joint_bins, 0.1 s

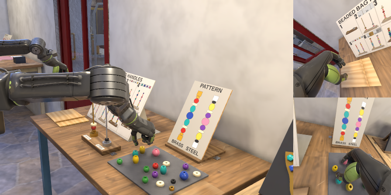R joints 99 50 -123 103 45 -52 115, 562 -256 63, 15 26 -95, 84 -54 -2, 21, tips 15 22 124, 15 72 125, 6 44 74, -10 40 66, -21 40 59. L joints 102 67 -96 108 66 -70 55, 522 330 208, 1 0 -100, -99 -17 -1, 25, tips 15 -27 125, 23 -67 125, 6 -66 126, -10 -40 66, -21 -39 60. Torso joints 378. Base. Camera -145 -1018 547, 66 70 -27, 73 -69 2

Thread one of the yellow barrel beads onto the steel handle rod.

127 128 128 128 127 128 128 54 128 128 128 128 128 128 128 128 128 128 128 128 128 128 128 128 128 128 128 128 128 128 66 128 128 128 128 128 128 128 128 128 128 128 128 128 128 128 128 128 128 128
